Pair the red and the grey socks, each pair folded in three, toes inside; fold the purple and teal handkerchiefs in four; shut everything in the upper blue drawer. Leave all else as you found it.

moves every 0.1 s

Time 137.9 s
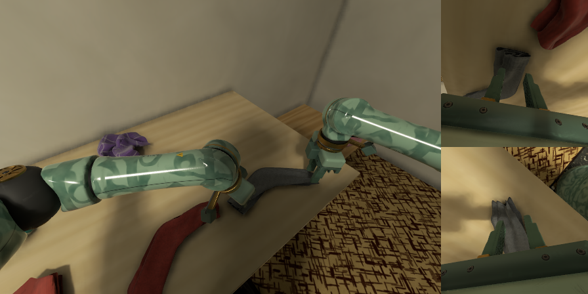C545 R571617335500600500491500400033e622562284 L514617320527592528427500569033e430562285 E485545

hold
L500500500
R499500499500501500500 L499500499501501500503
R497499500500507500500 L492499493500507502500
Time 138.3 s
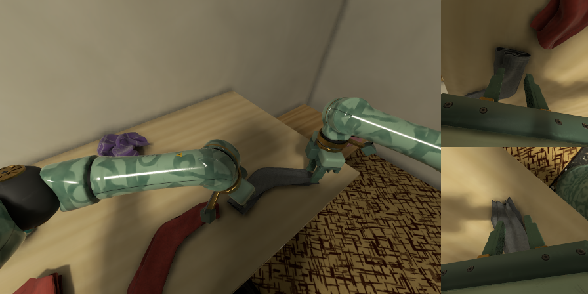C545 R571617335500600500488500401033e622562284 L514617319527592528429500570036e430562285 E485545

R494499500500513500504 L483499486499513504500
R493499500500516500500 L480499483499515505500
R493499500500516500500 L480500482499515505503
R494499500500516500500 L480500483499515505500
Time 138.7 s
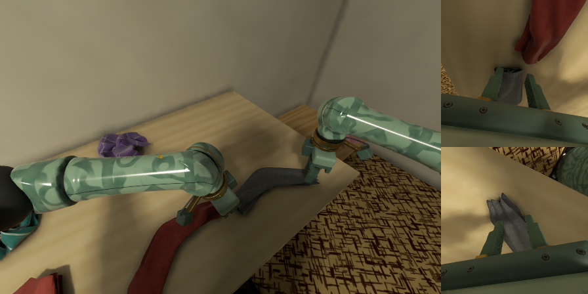C545 R568617336500600500465500406037e621562286 L505617312526594521446496584039e422560284 E485545

R494499500500516500504 L479500483499515506500
R493499500500516500500 L480499483499515506500
R493499500500516500500 L480499483498515505504
R494499500500516500500 L480500483498515505500
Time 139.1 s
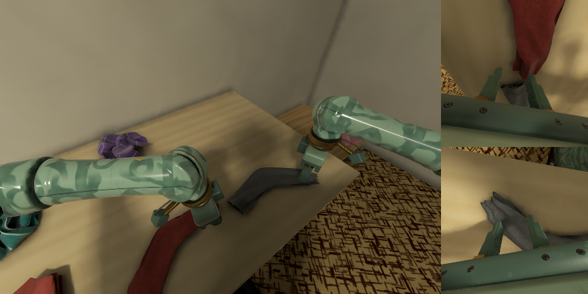C545 R565616336500600500443500418041e619563288 L496616305522596514467494594043e414558282 E485545

R494499500500516500504 L479500483499515505500
R494499500500516500500 L479499483499515505500
R493499500500516500500 L480499483498515506504
R493499500500516500500 L480499483499515506500
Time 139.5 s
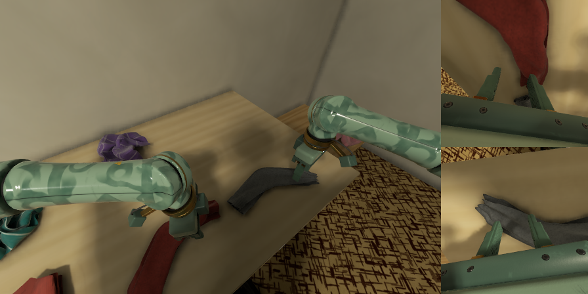C545 R562616336500600500425500434045e618563289 L487616298517598509490493599047e408555279 E485545

R493499500500516500504 L479499483499515505500
R493499500500516500500 L479499483498515505500
R494499500500516500500 L480499484499515505504
R494499500500516500500 L480499484499515505500
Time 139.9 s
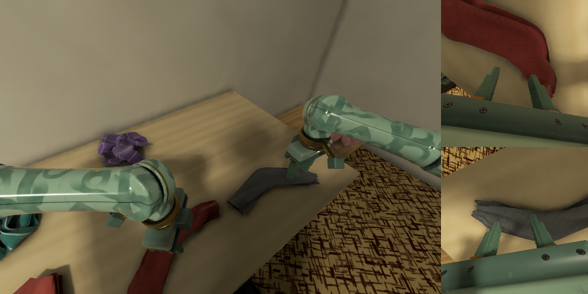C545 R559616336500600500411500455049e616563291 L478616290512599504514494599051e402553276 E485545

R493499500500516500504 L479499484499515506500
R493499500500516500500 L479499483499515506500
R494499500500516500500 L479499484499514505504
R494499501500516500500 L479499484498514505500
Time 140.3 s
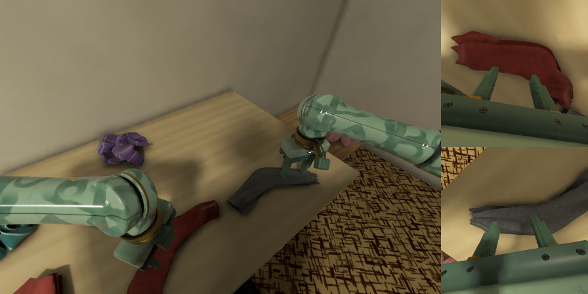C545 R556616337500600500402500479053e614563293 L469616283504600501536497593055e396551273 E485545

R494499500500515500500 L481499485498514505500
R496499499500509500500 L489500490499509503500
R498499500500503500500
L500500499500500501500
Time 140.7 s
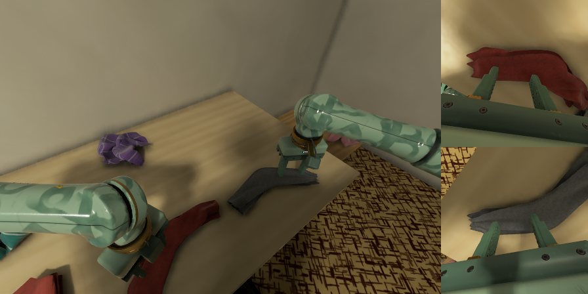C545 R555616337500600500400500490053e613563294 L465616280500600500546500589055e393550271 E485545

L500499500
L500499500
hold
hold
R500507502500500500503 L500507501
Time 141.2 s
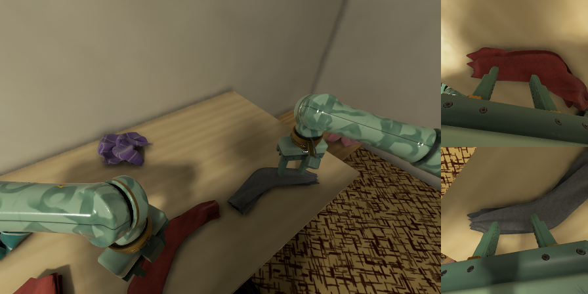C545 R555616337500600500400500490053e613563294 L464616280500600500546500589055e394549271 E485545

R499514505 L501514502
R499517506e494513500 L501517502
R499516506 L501516502
R500512503 L500512501
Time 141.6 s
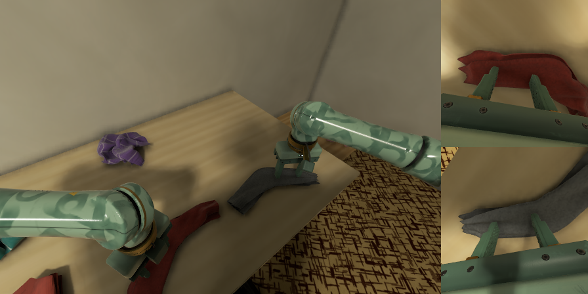C545 R554623339500600500400500490056e611567294 L465622281500600500546501589055e395555271 E485545

R500508501 L500508500
R500506499 L500507499
R500506499500500500497 L500507500
L500504500
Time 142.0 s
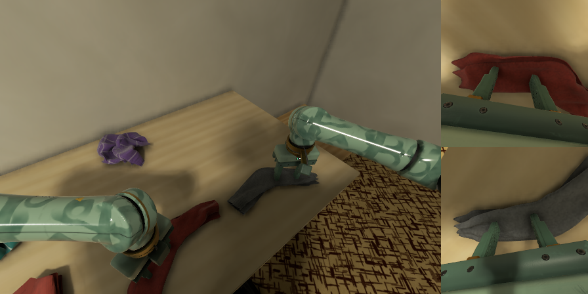C545 R554626340500600500400500490054e610569294 L465626282500600500546500589055e395557270 E485545

hold
R500503500500500500496 L500502500500500500495
hold
hold
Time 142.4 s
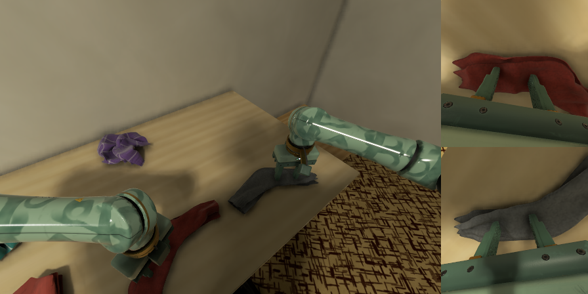C545 R554626340500600500400500490050e610569295 L465626282500600501546499589050e395557270 E485545

hold
R500502499500500500494 L500502499499500500493
hold
L500502500500500500500
hold
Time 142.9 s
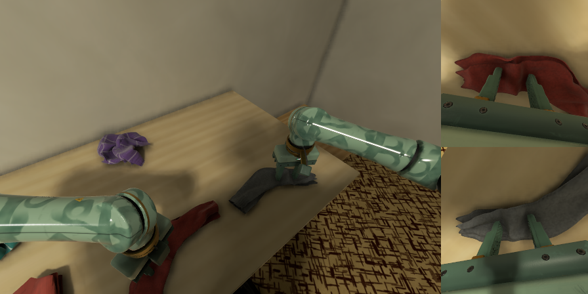C545 R554626340500600501400500490044e611569294 L465626282500600500546500589043e395557270 E485545

R500502500499500500494 L500502499500500500495
hold
hold
hold
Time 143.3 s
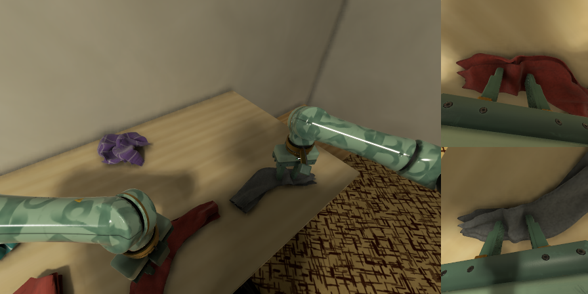C545 R554626340500600500400500490039e610569295 L465626282500600501546499589039e395557270 E485545

R500502499500500500494 L500502500499500500494
hold
hold
hold
R500502500500500500494 L500502500500500500494
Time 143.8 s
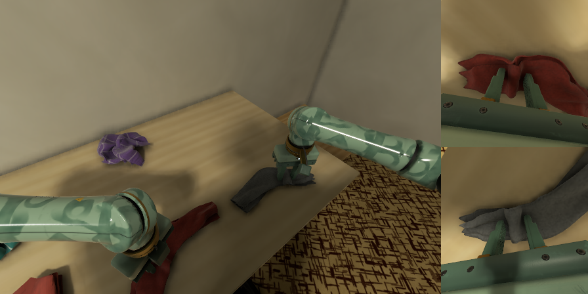C545 R554626340500600500400500490033e610569295 L465626282500600500546500589033e395557270 E485545

hold
hold
hold
R500502499500500500494 L500502499500499500494
hold
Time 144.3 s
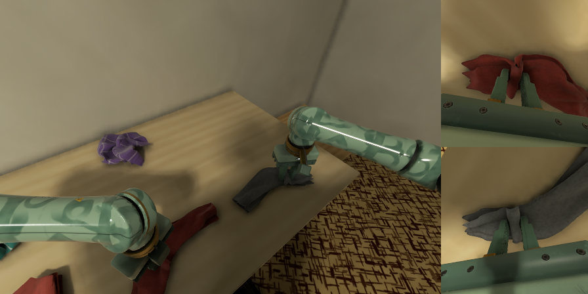C545 R554626340500600500400500490022e610569294 L465626282500600500546499589022e395557270 E485545

hold
hold
R500502499499500500494 L499502500499500500494
hold
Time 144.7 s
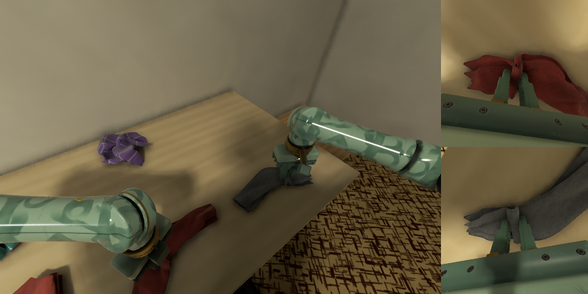C545 R554626340500600500400500490016e610569295 L465626282500600500546500589016e395557270 E485545

hold
hold
R500503500500500500494 L500502499500500500494
hold
hold
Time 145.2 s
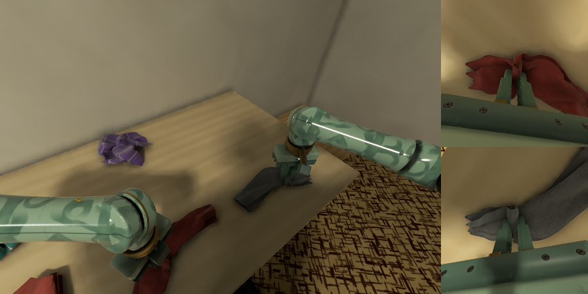C545 R554626340500600500400500490011e610569295 L465626282501600500546500589011e395557270 E485545

hold
R500502499500500500497 L500502500500500501496
R500502499500500500497
hold
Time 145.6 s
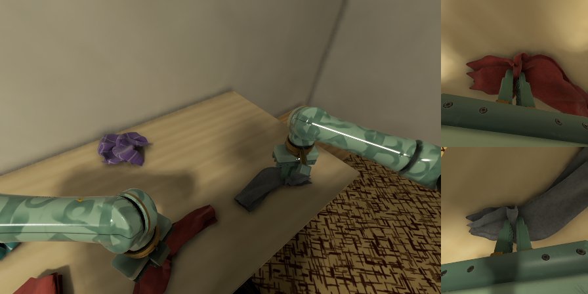C545 R554626340500600501400500490008e610569295 L465626282500600500546500589007e395557270 E485545

hold
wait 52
R498494499 L499494502
R496486499 L499486504
R494481499 L499481505
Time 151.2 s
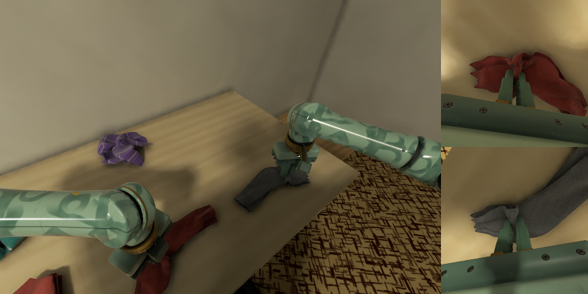C545 R553622339500600500400500490008e610567295 L465622282500600500546500589007e395555271 E485545

R494480498 L499480505
R494481498 L499481505
R495481499 L499481505
R494481499 L499480505
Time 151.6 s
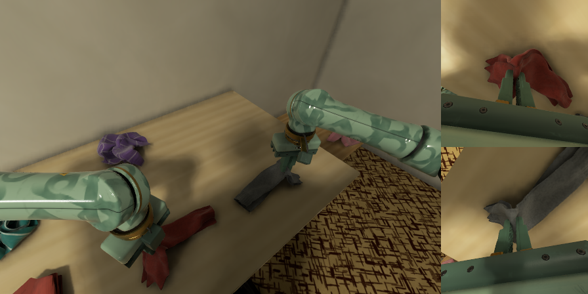C545 R550613339500600500400500490008e610564297 L464613285500600500546500589007e394548271 E485545

R494482499 L499482505
R497489499 L499489503
R499496499
hold
hold
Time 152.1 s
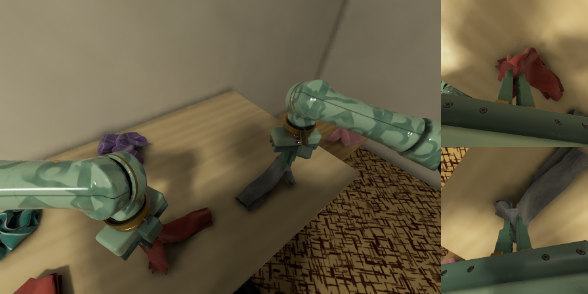C545 R549609339500600500400500490008e609561299 L464609286500600500546500589007e394544272 E485545

hold
R500499500 L501499499
R500494500e500491499 L501494499e500494498
R500487499e501481498 L500488499e501484495
R501481499e501475497 L500482499e501476494
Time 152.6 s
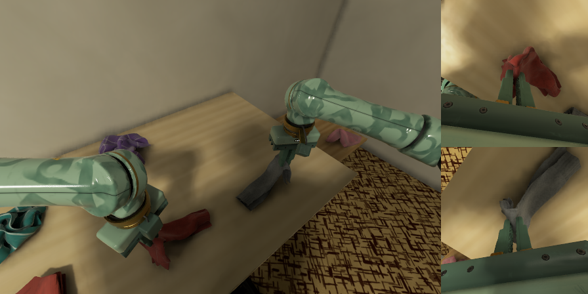C545 R549609340500600500400500490008e608561300 L464609288500600500546500589007e394544273 E485545

R500477499e500473497 L500478499e502471494
R500473500e500470497 L500473500e502468493
R500473499e500471497 L500472500e502469493
R500476499501500501500e500474497 L500476499e502473493
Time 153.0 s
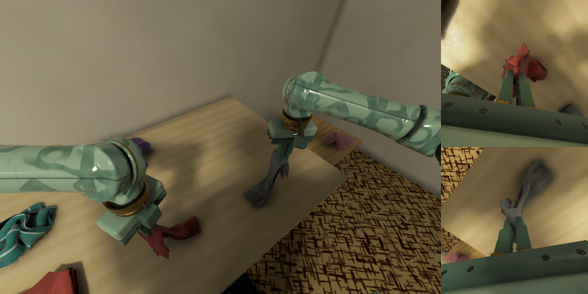C545 R548607344500600500400500490008e607558303 L462607292500600500546500589007e394540274 E485545

R500479499e499477497 L500480499e502476494
R500481500500500500500e498478497 L500482500e502478494
R500479500e497476498 L500479500e502477494
R500478499e498476498 L500478499501500500500e502476494
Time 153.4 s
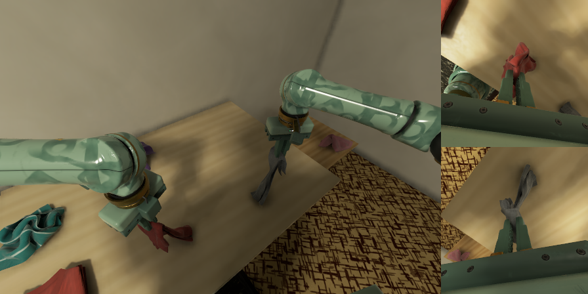C545 R547607348500600501400500490008e606557305 L462608295500600500546500589007e394539275 E485545

R500480499e498478497 L500480499e502478495
R500480500e498477497 L500480500e502478495
R500479500e498476498 L500479500e502477495
R500479500e498477498 L500479499e502477495
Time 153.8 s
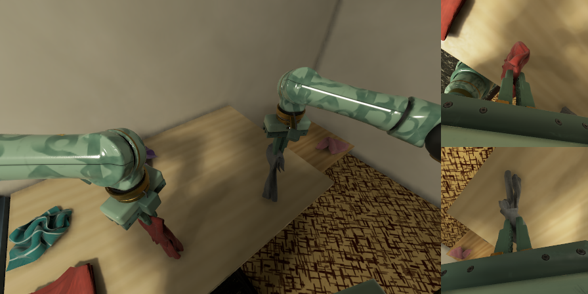C545 R546608351500600501400500490008e604556307 L461608298500600501546499589007e394538275 E485545

R500480499e498477498 L500480499e502478496
R500481499e498477498 L500480500e502479496
R500482500500500500500e498478498 L500482500e502480496
R500486500e497481498 L500486500499500499500e502482497
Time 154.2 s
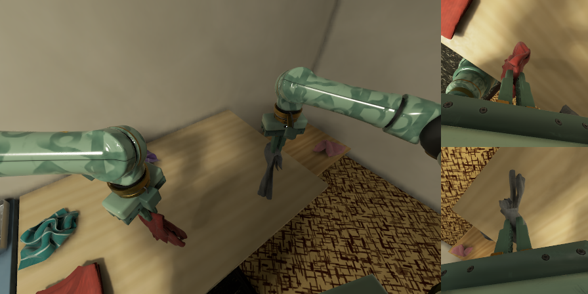C545 R545609354500600500400500490008e602555309 L460609301500600501546500589007e394538276 E485545

R500492500e498488499 L500492500
Re499496500 L500497500500500500500
hold
L500499500
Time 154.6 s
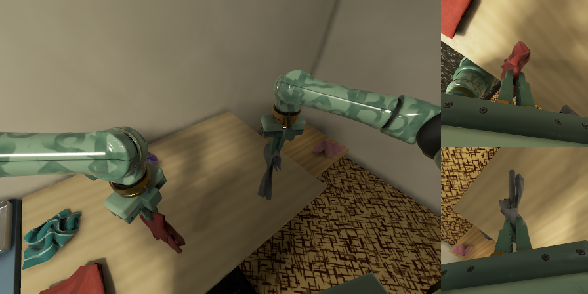C545 R545611354500600500400500490008e602554309 L460611302500600500546500589007e395538276 E485545

R500499499500500500500
R500499499
hold
hold
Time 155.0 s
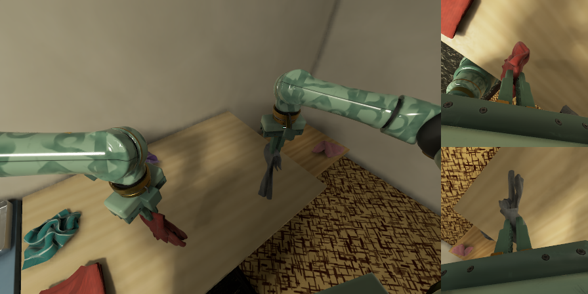C545 R545611354500600500400500490008e602554309 L460610302500600500546500589007e395538276 E485545

hold
hold
hold
hold
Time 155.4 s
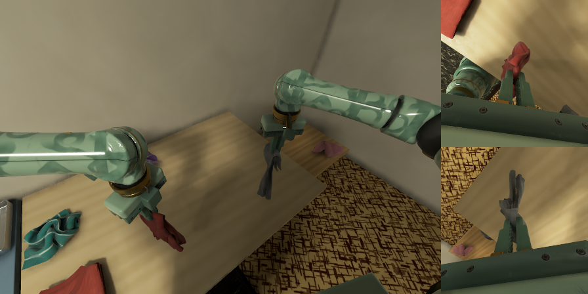C545 R545610354500600500400500490008e602554309 L460610302500600500546500589007e395538276 E485545

hold
R499498498 L496498501500492500500
R497497497500499500500 L492497502500484500500
R496496496 L491496502500481500500
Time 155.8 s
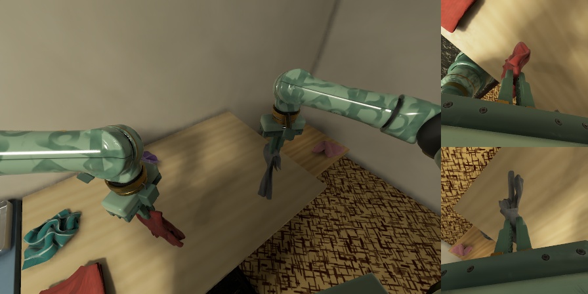C545 R544610354500600500401500489008e602554309 L458610302500600500532500595007e393537276 E485545

R496496496500499500500 L491496502500481500500
R497496496500498500500 L491496503500481500500
R497497496 L491497503500481500500
R497497496500499500500 L491497503500482500500
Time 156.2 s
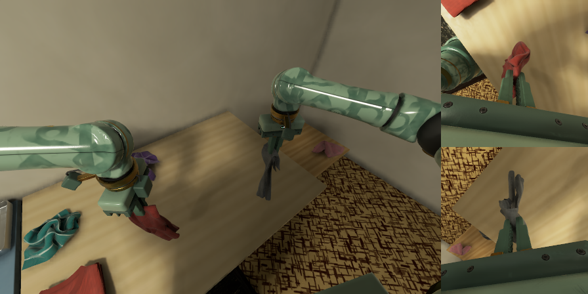C545 R543608352500600500401500487008e601553310 L454608304500600500503500600007e391534273 E485545

R497497497500499500500 L491497502500482501500
R497496497500498500500 L491496502500481501500
R497496496 L491496503500481500500
R497497496499499500500 L490497503500481500500
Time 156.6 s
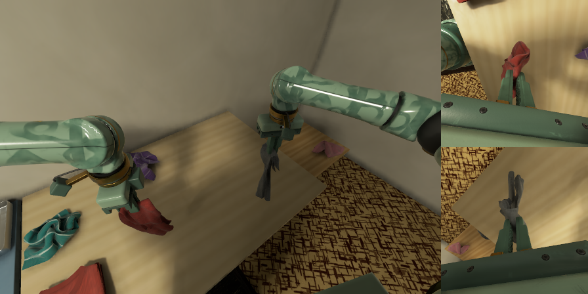C545 R541607351500600500401500485008e601553310 L450607305500600500475500597007e389531272 E485545

R497497496499499500500 L490497503500481500500
R496496497500499500500 L491496503500482500500
R497496497500499500500 L491496502500482500500
R497497496500498500500 L491497502500481500500
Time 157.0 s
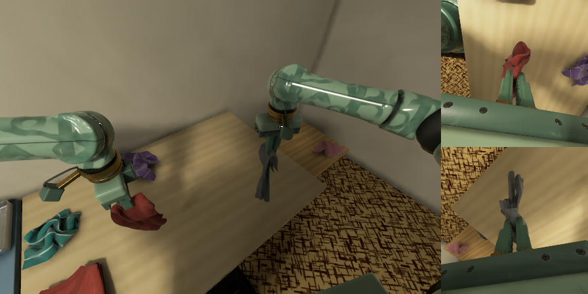C545 R540606349500600500401500484008e601552310 L445606307500600500448500586007e388529269 E485545

R497497496 L491497503500481500500
R497496496500499500500 L491497503500481500500
R497496496500499500500 L491497502500482501500
R497497496500499500500 L491496502500482501500
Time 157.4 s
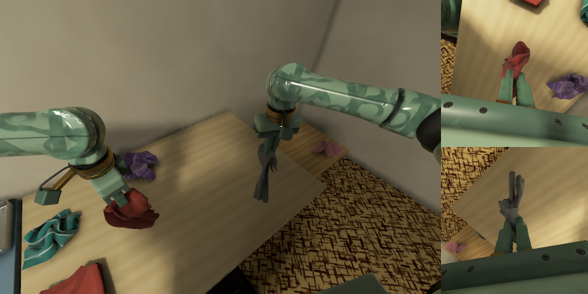C545 R538605348500600500402500482008e600552311 L441605308500600500426500568007e386527268 E485545

R497497497500499500500 L491496503500481500500
R497496497500498500500 L491497503500481500500
R496496496 L491497503500482500500
R496497496500499500500 L491496503500482500500
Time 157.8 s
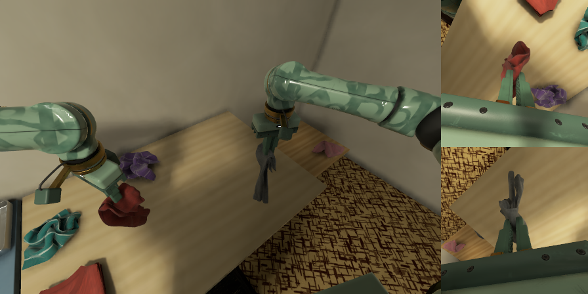C545 R537603346500600500402500480008e600551311 L437603309500600500410500544007e385525266 E485545

R497497496500499500500 L491497502500481500500
R497497496500499500500 L491497502500481500500
R497497496500498500500 L491496503500481500500
R497497497 L491496503500482501500
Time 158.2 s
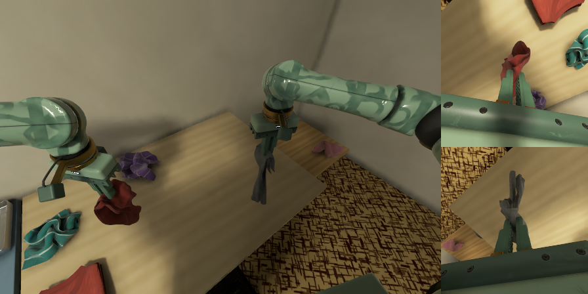C545 R536602345500600500403500477008e599550311 L433602311500600500401500516007e384523264 E485545

R497496497500499500500 L491497503500482501500
R497496496500499500500 L491497503501481500500
R496497496500498500500 L491497502500481500500
R496497496 L491496502500481500500
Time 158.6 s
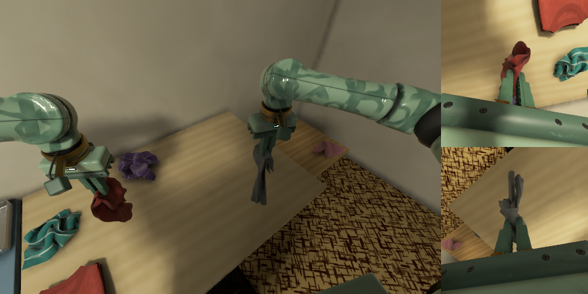C545 R534601344500600500403500475008e599550312 L429601312500600500401500487007e384521263 E485545

R497497497500499500500 L492496503500483500500
R499498498 L495498501500490500500
hold
hold
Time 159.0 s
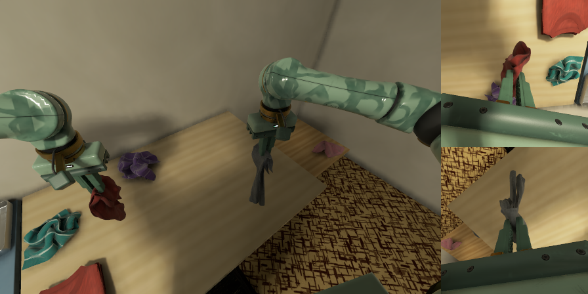C545 R533600343500600500403500475008e599549312 L428600313500600500403500475007e383519262 E485545

hold
hold
B495502504
B487506511
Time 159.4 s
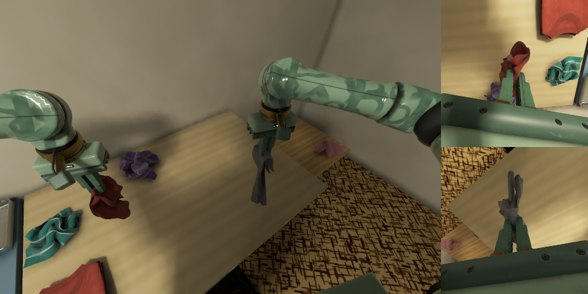C545 R533601343500600499403500475008e599549311 L428600312500600500403500475007e383519262 E485545

B477509519
L498498496501499500500 B467512527
B459516534
B453518539
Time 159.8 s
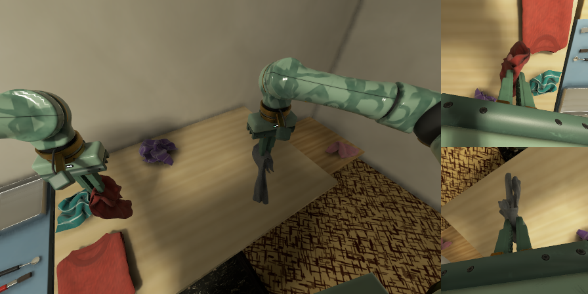C545 R533600343500600500403500475008e600549313 L427600313500600500403500474007e384519266 E485545

L500500499 B448520543
B446520544
B445520545
R501499499 B447520544
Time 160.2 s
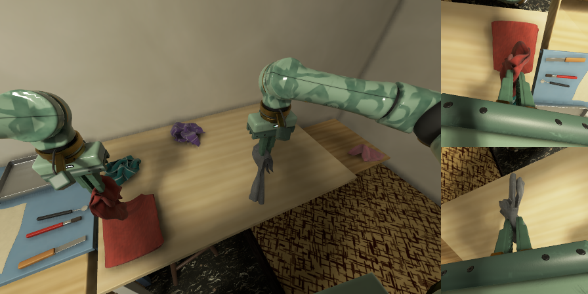C545 R533600343500600500403500475007e601549314 L428600313500600500403500474007e385519267 E485545

B451519540
B457517535
B465514529
B474510522
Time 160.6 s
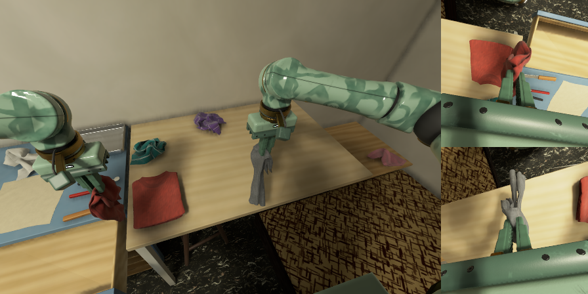C544 R533600343500600500403500475007e600549314 L428600313500600501403500474007e384519265 E485545

B483506514
B493503505
B499506500
B501513500
